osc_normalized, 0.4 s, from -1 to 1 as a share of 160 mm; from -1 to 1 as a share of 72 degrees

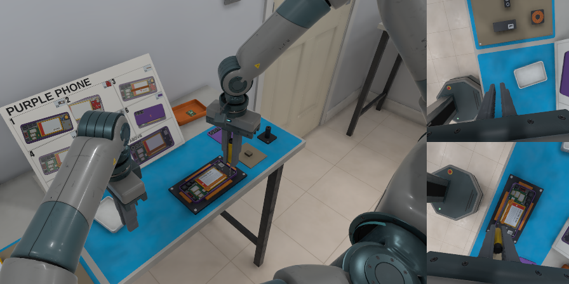R 496 58 931, 0 0 -100, 97 23 0, 14. L 513 372 940, 0 0 -100, 100 -2 0, 13. Base. Camera 83 537 1545, 53 -53 -66, -70 -71 0

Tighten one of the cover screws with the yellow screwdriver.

[0.000, 0.002, 0.007, 0.000, 0.000, 0.000, 1.00, 0.001, 0.002, 0.001, 0.000, 0.000, 0.000, 0.80, 0.000, 0.000, 0.000]
